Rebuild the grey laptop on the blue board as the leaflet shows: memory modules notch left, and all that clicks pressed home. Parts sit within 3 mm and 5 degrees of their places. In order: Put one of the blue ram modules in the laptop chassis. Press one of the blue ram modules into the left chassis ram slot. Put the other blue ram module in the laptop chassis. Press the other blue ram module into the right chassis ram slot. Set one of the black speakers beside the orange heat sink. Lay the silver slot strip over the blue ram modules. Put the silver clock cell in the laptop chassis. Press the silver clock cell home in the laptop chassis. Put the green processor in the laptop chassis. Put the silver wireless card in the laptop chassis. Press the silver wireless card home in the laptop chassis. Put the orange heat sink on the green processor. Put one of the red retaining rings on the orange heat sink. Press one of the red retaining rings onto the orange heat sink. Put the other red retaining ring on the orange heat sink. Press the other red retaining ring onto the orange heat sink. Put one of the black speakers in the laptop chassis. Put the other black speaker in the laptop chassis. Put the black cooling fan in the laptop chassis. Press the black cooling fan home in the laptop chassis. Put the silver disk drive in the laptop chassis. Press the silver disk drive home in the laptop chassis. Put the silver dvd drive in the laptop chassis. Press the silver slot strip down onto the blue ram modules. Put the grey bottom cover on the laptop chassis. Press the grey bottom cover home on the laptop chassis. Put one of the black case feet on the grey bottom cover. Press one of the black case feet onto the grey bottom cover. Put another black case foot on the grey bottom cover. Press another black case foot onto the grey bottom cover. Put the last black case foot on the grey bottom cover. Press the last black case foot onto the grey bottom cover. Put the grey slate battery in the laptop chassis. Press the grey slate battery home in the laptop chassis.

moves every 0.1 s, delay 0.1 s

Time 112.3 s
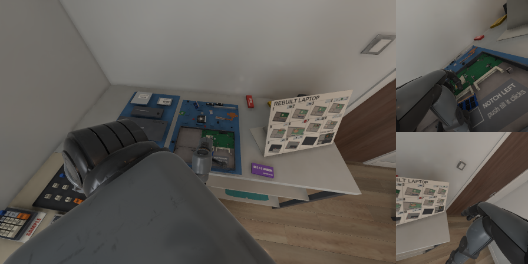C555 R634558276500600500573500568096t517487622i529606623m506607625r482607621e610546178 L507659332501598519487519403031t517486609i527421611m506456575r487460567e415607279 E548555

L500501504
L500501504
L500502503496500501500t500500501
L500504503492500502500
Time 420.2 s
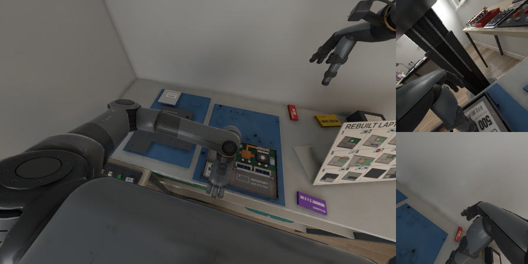C557 R588557343500600500526500597096t517487622i529606623m506607625r482607621e621545248 L512645282500600497527503596078t517502623i528408625m506407625r483408621e437582319 E515557

Lt499495501
hold
Lt499494501
Lt499494501
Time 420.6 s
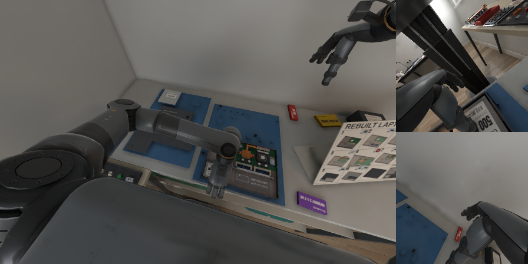C557 R588557343500600500526500597096t517487622i529606623m506607625r482607621e621545248 L512646282501600499527501596078t517502623i528408625m506407625r483408621e437582319 E515557

Lt499493501
L499514503
L499515503t499492501
L499516503
L499516503493501503500t499492501
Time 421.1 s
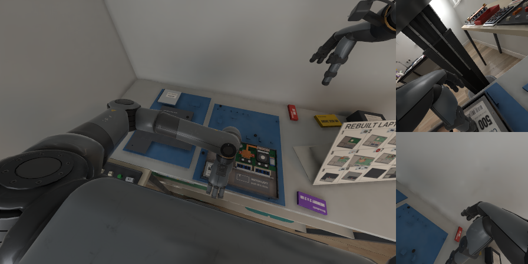C557 R588557343500600500526500597096t517487622i529606623m506607625r482607621e621545248 L512646282501600500527500596077t517501623i528408625m506407625r483408621e437582319 E515557

Lt499492501
Lt499491501
hold
Lt498491501
Lt498491501
L499516502
L499518502t498490501
L499520502
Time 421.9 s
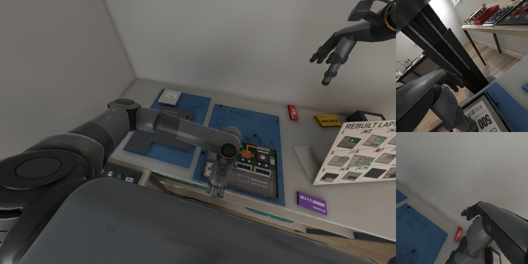C557 R588557343500600500526500597096t517487622i529606623m506607625r482607621e621545248 L512646282500600500527500596077t517501623i528408625m506407625r483408621e437582319 E515557

hold
hold
Lt498489502
hold
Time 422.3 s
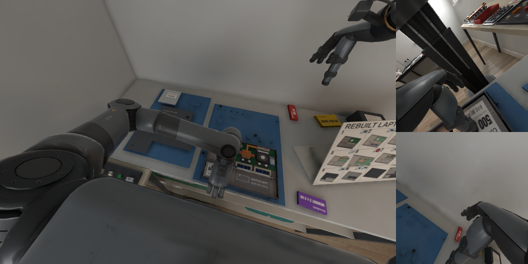C557 R588557343500600500526500597096t517487622i529606623m506607625r482607621e621545248 L512646282501600502527498596077t517501623i528408625m506407625r483408621e438582319 E515557

Lt497488502
Lt497488501
L499518503t497487501
L499514503
L499509503t497487500
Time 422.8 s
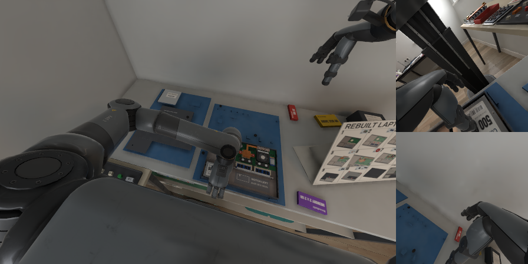C557 R588557343500600500526500597096t517487622i529606623m506607625r482607621e621545248 L512646282501600502527498596077t517501624i528408625m506407625r483408621e437582319 E515557

L499504502
L499499501t498488500
L500495499
L500493498t500493500
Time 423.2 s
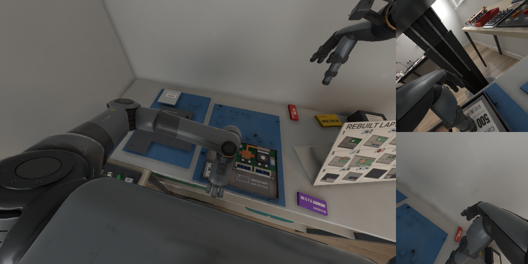C557 R588557343500600500526500597096t517487622i529606623m506607625r482607621e620545247 L511644282499600497527503596071t514495624i528408625m506407625r483408621e437581318 E515557

L500495499t502506500
Lt502510500
Lt502510500
hold
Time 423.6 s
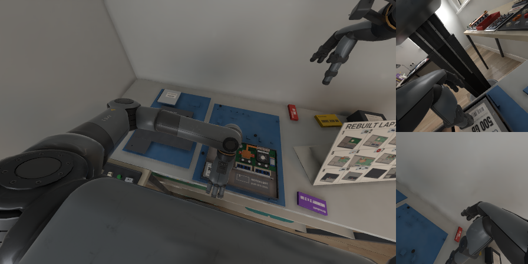C557 R588557343500600500526500597096t517487622i529606623m506607625r482607621e620545247 L511643281498600494527507596069t516493624i528408625m506407625r483408621e437581318 E515557

hold
hold
L499492501500499500500
L497484505500497500500t500505500i500496500m500496500r500496500
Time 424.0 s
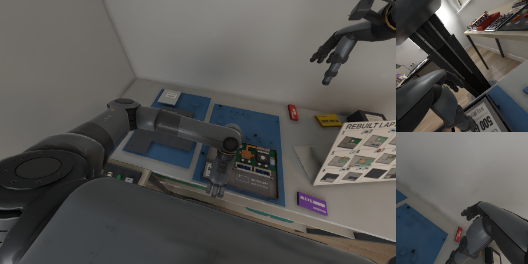C557 R588557343500600500526500597096t517487622i529606623m506607625r482607621e620545247 L511642281498600493527507596075t517499624i528408625m506407625r483408621e437581318 E515557

L491486518500488500500t500510499i501490500m500491500r499490500
L484492531500479500500t500513498i501487499m500486500r499487500
L479497539500474500500i501490498r499489500
L478500541500472500500
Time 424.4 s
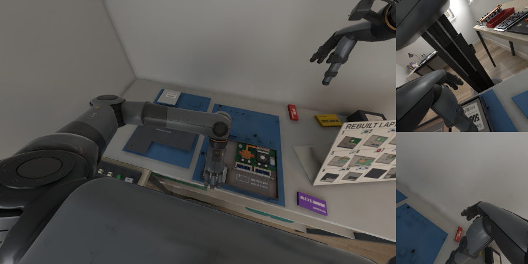C557 R588557343499600500526500597096t517487622i529606623m506607625r482607621e620545247 L506637291500600493505507600096t516510623i529396624m506396625r482397621e427578318 E515557

L478501542501472500500e460485489
L479500542501472500500
L479500542501472500500
L479501541500473500500
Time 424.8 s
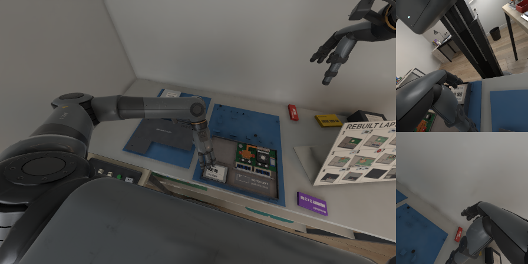C557 R588557343499600500526500597096t517487622i529606623m506607625r482607621e620545247 L497637310502600495462506592096t516512622i529395624m506393625r482393621e409572313 E515557

L478501541501473500500
L478500541501472500500
L479500542500472500500
L480500542500473501500
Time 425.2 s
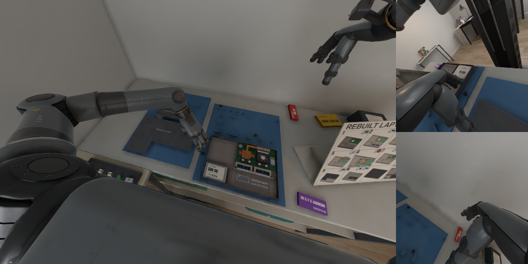C557 R588557343500600500526500597096t517487622i529606623m506607625r482607621e620545247 L487637328504600497427505568096t516512622i529395624m506393625r482393621e398567307 E515557

L479500541501473501500e488488492
L479500541501472500500
L479500542500472500500
L479500541500472501500
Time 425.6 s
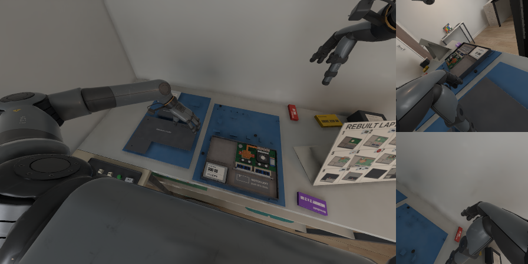C557 R588557343500600500526500597096t517487622i529606623m506607625r482607621e620545247 L478637347504600498405504531096t516512622i529395624m506393625r482393621e392563302 E515557

L479500541501472501500
L479500541501472500500
L479500541501473500500
L479500542500473501500
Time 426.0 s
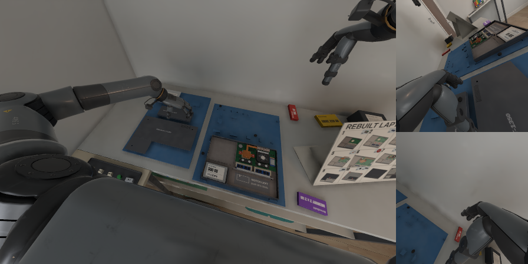C557 R588557343500600500526500597096t517487622i529606623m506607625r482607621e620545247 L468637366503600500401503489096t516512622i529395624m506393625r482393621e390561300 E515557

L479501542500472501500e502495503
L480501541500472501500
L480499541500472501500
L480500541500472500500
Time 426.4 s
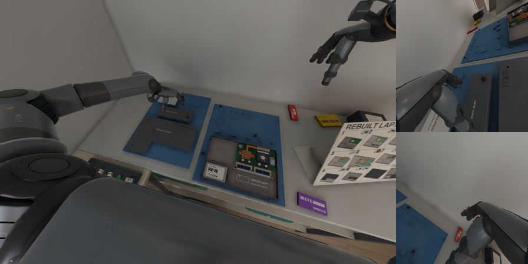C557 R588557343500600500526500597096t517487622i529606623m506607625r482607621e620545247 L458637384502600500414501448096t516512622i529395624m506393625r482393621e391560302 E515557

L480500542501473500500
L480501542500473501500
L481499542500472501500
L481501541500473501500
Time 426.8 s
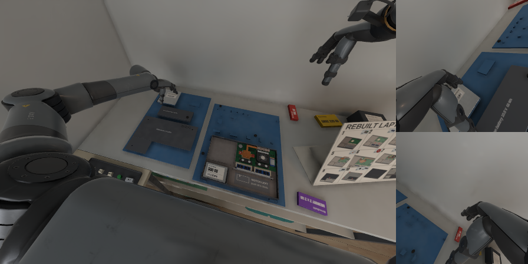C557 R588557343500600500526500597096t517487622i529606623m506607625r482607621e620545247 L449637403501600500444501417096t516512622i529395624m506393625r482393621e396562306 E515557

L484508535501477501500
L488515527501482501500
L494517515500490501500
L498515505500496501500
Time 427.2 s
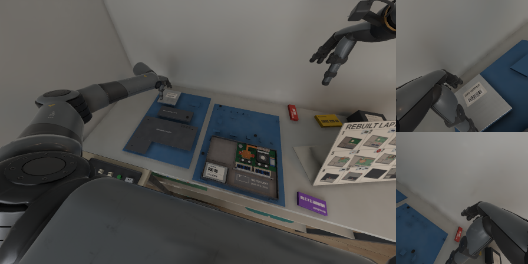C557 R588558343500600500526500597096t517487622i529606623m506607625r482607621e620545247 L442641416501600500473500404096t516512622i529395624m506393625r482393621e405568311 E515557

L501510501
hold
L500500499
L500500499
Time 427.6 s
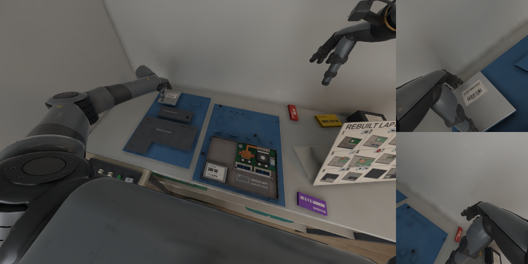C557 R588557343500600500526500597096t517487622i529606623m506607625r482607621e620545247 L442645417500600500474500403096t516512622i529395624m506393625r482393621e408570312 E515557

hold
hold
Lt500502499i500498499
Lt500507497i501491496m500496497r500499499
Lt500516492i502482490m500487492r499492495
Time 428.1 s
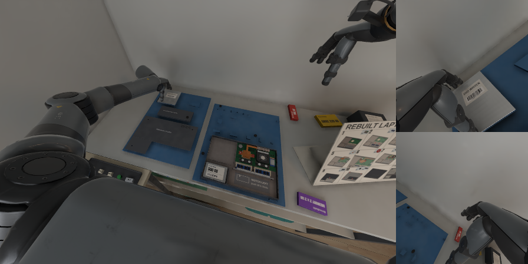C557 R588558343500600500526500597096t517487622i529606623m506607625r482607621e620545247 L442645417500600500474500403096t516513622i529395624m506393625r482393621e407570312 E515557

Lt500521487i502479487m500482488r498484489
Lt501518488i502481486m500481487r498482487
Li502487488m500487489
Li501492491r499491492
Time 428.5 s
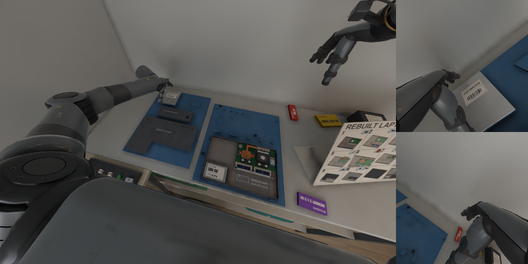C557 R588558343500600500526500597096t517487622i529606623m506607625r482607621e620545247 L442645417500600500474500403096t517530614i531374613m506374612r480377610e407570312 E515557

Lt500504496i500497496r499494495
Lt500502497
Li500501500
hold
L499501500t500497502i499505504m500503503r500504503
L497504501t500495504m500505505r501505505
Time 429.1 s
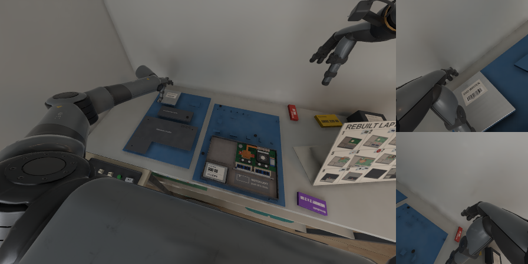C557 R588558343500600500526500597096t517487622i529606623m506607625r482607621e620545247 L442645417500600500474500403096t517537606i532370607m506369607r479369604e407570312 E515557

L496508501i499505504r501505505
L497511501t500499501i500501501m500501500r500503503
L499512500t499496502i500503502m500501500
L499511500t500499500i500501500m500501500
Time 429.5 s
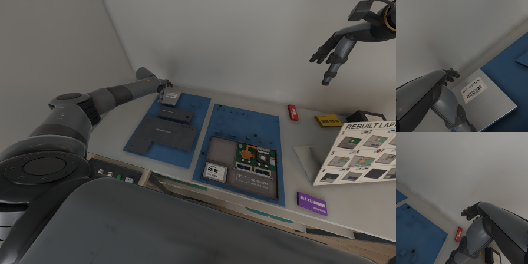C557 R588557343500600500526500597096t517487622i529606623m506607625r482607621e620545247 L441648417500600500474500403096t517533610i531375611m506374612r480374609e409572313 E515557

L501510500t500496502i500502501m500502502
L504507501t500495503i500503501m500503502
L506503501t500500501i500499500m500499500
L508500500t500502499m500500501e502498502
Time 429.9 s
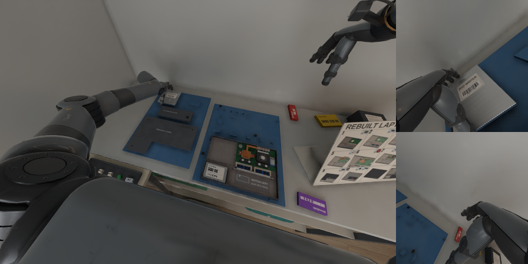C557 R588557343500600500526500597096t517487622i529606623m506607625r482607621e620545247 L441652417500600500474500403096t517529611i531377612m506375612r480375609e411574313 E515557

L508499499m500499500
L507499498
L507500497
L507500497
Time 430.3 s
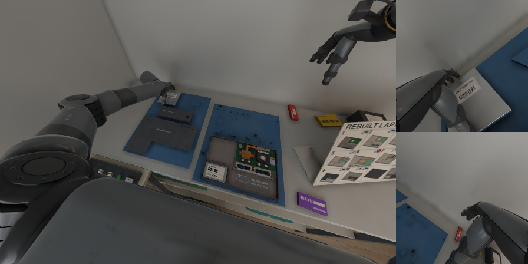C557 R588557343500600500526500597096t517487622i529606623m506607625r482607621e620545247 L444652417500600500474500403096t517531610i531376611m506375613r480375609e412574313 E515557

L507500498
hold
L501500500
Lm500501500r500502501
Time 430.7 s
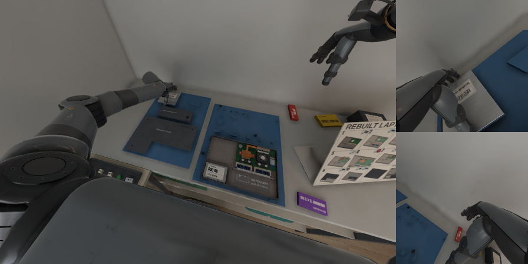C557 R588557343500600500526500597096t517487622i529606623m506607625r482607621e620545247 L447652416500600500474500403096t517531610i531376611m506375613r480375609e412574313 E515557

Lt500497505i499505504m500505504r501505503
Lt500497504i500501501m500501501
Lt500495503i500503501m500501500
Lt500499500i500502501m500502501r500501501
Lm500502501
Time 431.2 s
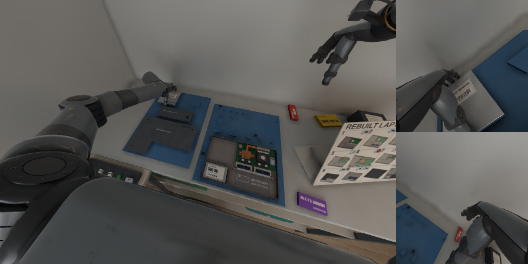C557 R588557343500600500526500597096t517487622i529606623m506607625r482607621e620545247 L447652417500600500474500403096t517528614i531378613m506377614r481379612e412574313 E515557

Lt500497502i500503502m500502502r500504504
hold
hold
Lm500501500r500503501
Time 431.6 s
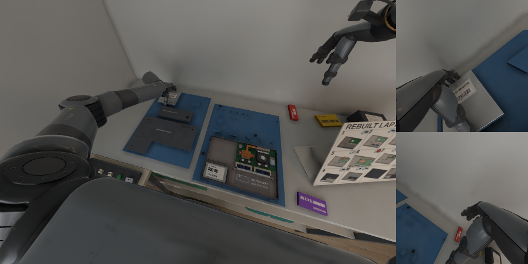C557 R588557343500600500526500597096t517487622i529606623m506607625r482607621e620545247 L447652417500600500474500403096t517526615i531381615m506379616r481382615e412574313 E515557

Lt499497502i500502501
Lt499496502m500502500
Lt499494503i500504502m500502501r500502501
Lt500494503
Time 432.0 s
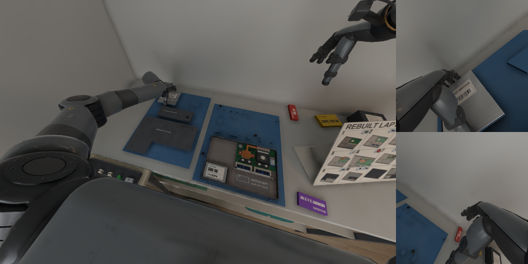C557 R588557343500600500526500597096t517487622i529606623m506607625r482607621e620545247 L447652417500600500474500403096t517524617i530382615m506381616r481383615e412574313 E515557

hold
Lm500501501r500503501
Li500503502
hold
Lr500502501
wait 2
L500497500
L500492500r500503501
L500489500
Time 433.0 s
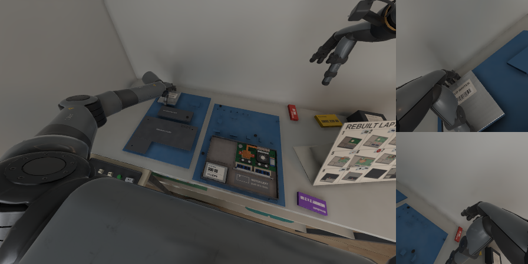C557 R588557343500600500526500597096t517487622i529606623m506607625r482607621e620545247 L447652416500600500474500403096t517524617i530383616m506382617r481383616e412574313 E515557

L500489499m500501500
L500489499
L500491500t500493502i499507504m500507504r500499500
L500495501t500491502i499508504r500499500
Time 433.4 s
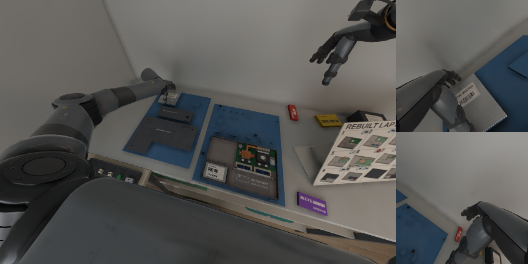C557 R588557343500600500526500597096t517487622i529606623m506607625r482607621e620545247 L447647416500600500474500403096t517520619i530385617m506383617r481386616e409572313 E515557

Lt500492503i500500501m500501502r500503503
Lt500502499i500500501m500502503r500504503
Lt500502500i500500501m500502502r501505503
Lt500503499i500498499m500499499r500498498
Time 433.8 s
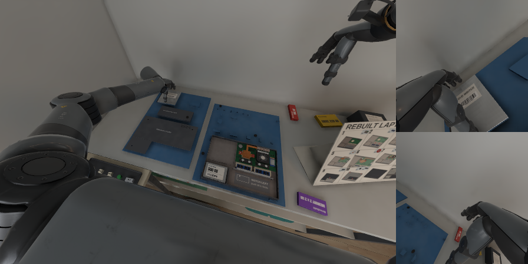C557 R588557343500600500526500597096t517487622i529606623m506607625r482607621e620545247 L447646417500600500474500403096t517512622i530388620m506387621r481387618e409571313 E515557

Lt500512494i501492494m500492494r499492494
Lt500516491i502486490m500486490r499487491
Lt500518488i502485489m500486490r498485489
Lm500490493r499491493
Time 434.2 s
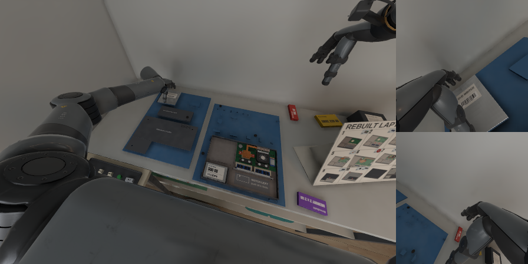C557 R588557343500600500526500597096t517487622i529606623m506607625r482607621e620545247 L447646417500600500474500403096t517522617i530383616m506381617r481382614e409571313 E515557

Lr499494495
Lm500498498r500498498
hold
Lt500501498
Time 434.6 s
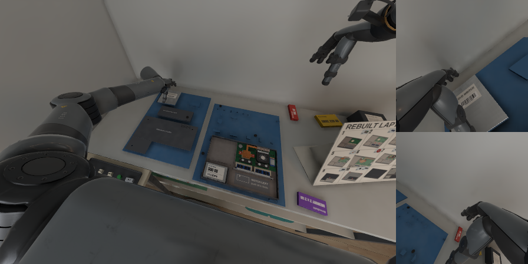C557 R588557343500600500526500597096t517487622i529606623m506607625r482607621e620545247 L447646417500600500474500403096t517535608i532372608m506371609r480372606e409571313 E515557

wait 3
L501505500t500497504i499504504m500504504r500504504
L503510500t500498502i500502501m500501500
L502513500i500502502m500501501r500502502
L501513500t500499501i500502502m500502502r500502501
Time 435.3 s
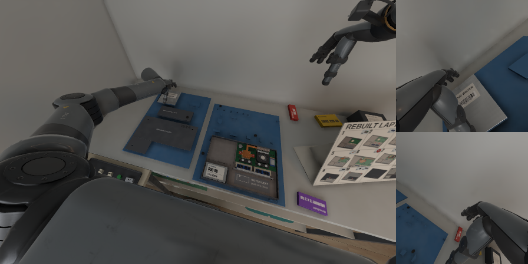C557 R588557343500600500526500597096t517487622i529606623m506607625r482607621e620545247 L448648417500600500474500403096t517532611i531375611m506374612r480374609e410572313 E515557

L500511500i500502502
L500508499t500499501m500502502
L499504499i500501500
hold
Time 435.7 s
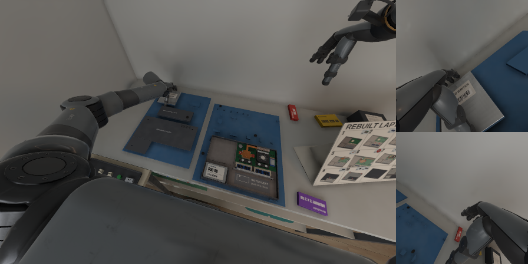C557 R588557343500600500526500597096t517487622i529606623m506607625r482607621e620545247 L448653416500600500474500403096t517532611i531376612m506375613r480376609e412575313 E515557

Li500504503m500503502r500502502
Lt500497501i500501501m500501500r501506505
Lt500494504i500503502m500502501
hold
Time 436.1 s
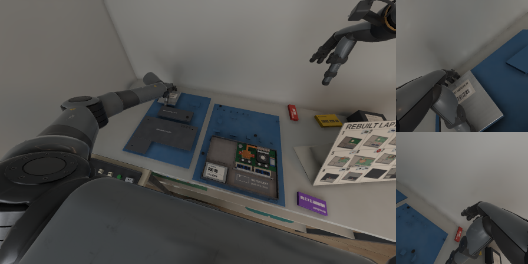C557 R588557343500600500526500597096t517487622i529606623m506607625r482607621e620545247 L448653416500600500474500403096t517532611i531379614m506377614r480378611e412575313 E515557

Li500502501r500502501
Lt500496503r500501501
hold
Lm500501500r500501501
Li500502501r500503501
hold
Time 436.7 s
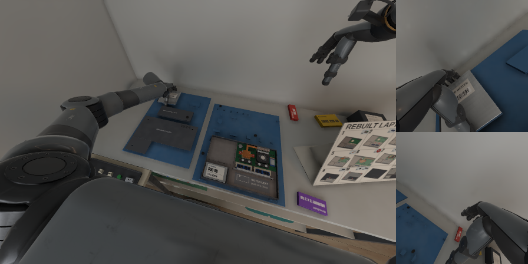C557 R588557343500600500526500597096t517487622i529606623m506607625r482607621e620545247 L448653416500600500474500403096t517527615i531380614m506378614r481382615e412575313 E515557

Lt499498501m500501501
Lt499498501i500504502m500502502
Lt499496502i500505503m500503502
Lt500494503i500505503m500503502
L500501500t500493503
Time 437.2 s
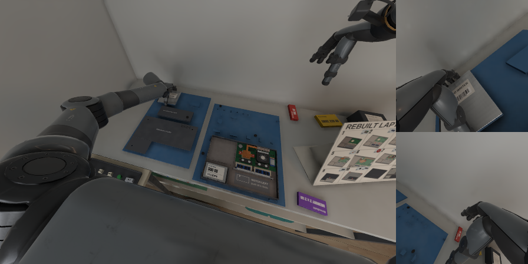C557 R588557343500600500526500597096t517487622i529606623m506607625r482607621e620545247 L448653416500600500474500403096t517526616i530382615m506380616r481383615e412575313 E515557

L500502500t500492504i500506503m500502502
Lt500491504i500507503m500502501r500502501
Li500507503m500502501
hold
Li500506503r500502501
Li500506503
Li500506503
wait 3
L500501500t501492504i500506503m500502501r500503501
L500500500
hold
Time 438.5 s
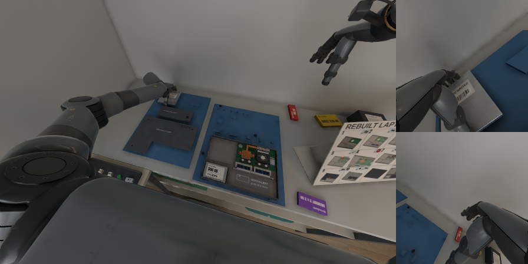C557 R588557343500600500526500597096t517487622i529606623m506607625r482607621e620545247 L448653417500600500474500403096t516525616i530382616m506383618r481384615e412575314 E515557

L500500500
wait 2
L500500500
L500499500
L500498500t501493503i500506503m500502501r499502501
L500497500
L499496500
